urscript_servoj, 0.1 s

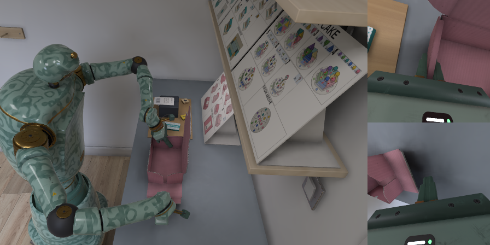R joints 91 58 -87 82 137 -84 42, 561 -300 35, 1 49 -87, -1 -87 -49, 0. L joints 110 24 -116 106 77 -76 117, 576 91 28, 51 0 -86, 0 -100 0, 9. Torso joints 224. Base. Camera 584 -935 993, 4 78 -62, 100 0 6
servoj([1.5881, 1.0115, -1.5223, 1.4283, 2.3845, -1.4610, 0.7334]) # right
rq_move(255) # right
servoj([1.9232, 0.4259, -2.0258, 1.8562, 1.3436, -1.3318, 2.0365]) # left
rq_move(235) # left
set_torso([0.224])
set_base([0.000, 0.000, 0.0000])

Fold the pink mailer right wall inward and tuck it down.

servoj([1.5692, 0.9649, -1.5517, 1.4537, 2.3275, -1.3752, 0.7553]) # right
servoj([1.9131, 0.4248, -2.0303, 1.8574, 1.3190, -1.3311, 2.0532]) # left
rq_move(255) # left
set_torso([0.225])
set_base([0.000, 0.000, -0.0001])
